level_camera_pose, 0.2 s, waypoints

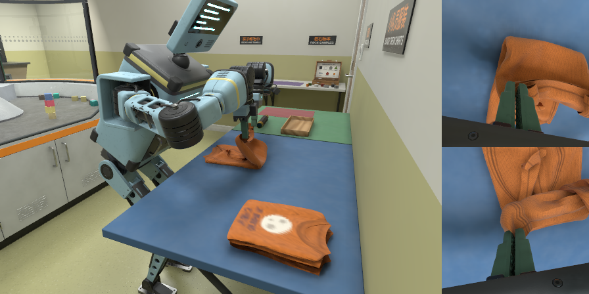R 89 308 943, 11 99 13, 28 -16 95, 3. L 137 308 1091, -1 99 -17, -27 -17 -95, 4. Base. Camera 439, 0 35 94, 100 0 0
R522577486511599513528484595003 L534577523499599483473483405004 B500500500

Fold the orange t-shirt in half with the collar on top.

R517582488512598513528484595000 L529582525500598482473483405005
